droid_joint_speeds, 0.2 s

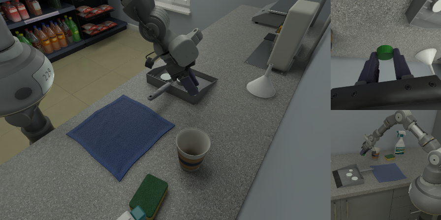R joints 19 55 1 86 1 7 -4, 676 -205 1049, 51 -14 -85, 27 96 0, 32. Torso joints 313. Camera 520 -688 1440, 10 71 -70, 99 -14 0

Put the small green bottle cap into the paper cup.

[0.52, 0.01, 0.21, -0.12, -0.08, 0.14, -0.23, 0.71, 0.000]
